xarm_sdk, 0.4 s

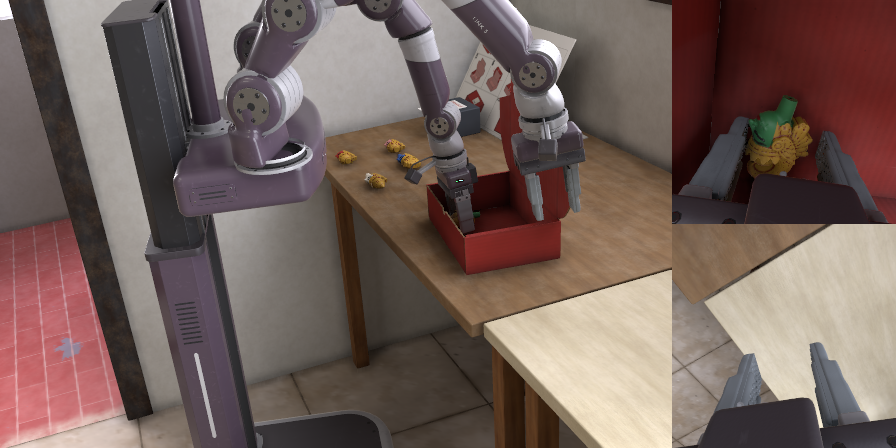R 486 -342 220, 13 -1 -99, 99 -7 13, 45. L 421 62 18, 12 -4 -99, 9 -99 5, 61. Base. Camera 122 -1425 754, 2 90 -43, 99 -8 -11
right.set_servo_cartesian([485.8, -342.4, 220.5, 172.4, -0.2, 85.8])
right.set_gripper_position(408)
left.set_servo_cartesian([420.7, 62.3, 18.2, 177.2, -6.7, 5.6])
left.set_gripper_position(554)
base.move(0.0, 0.0, 0.0)

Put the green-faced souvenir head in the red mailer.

right.set_servo_cartesian([486.0, -342.1, 220.7, 172.3, -0.2, 85.8])
left.set_servo_cartesian([420.3, 62.3, 44.8, 177.1, -6.7, 5.6])
